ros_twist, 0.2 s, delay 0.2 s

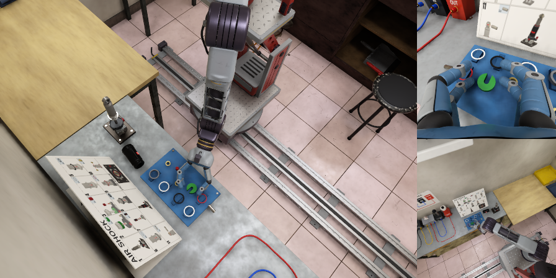R 698 379 842, 77 36 -52, 42 -91 -1, 50, tips 18 -34 147, 18 33 147, -18 33 147, -18 -33 147. Base. Camera 917 601 1907, -34 -27 -90, -70 71 6

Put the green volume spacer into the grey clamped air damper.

twist: {linear: {x: 0.000, y: 0.000, z: 0.000}, angular: {x: 0.00, y: 0.00, z: 0.00}}
gripper: {position: 0.043}
thumb: {thumb_x: 0.000, thumb_y: 0.022, thumb_z: 0.000}
index: {index_x: 0.000, index_y: -0.021, index_z: -0.001}
middle: {middle_x: 0.000, middle_y: -0.021, middle_z: -0.001}
ring: {ring_x: 0.000, ring_y: 0.020, ring_z: -0.002}
cmd_vel: {linear: {x: 0.000, y: 0.000}, angular: {z: 0.00}}
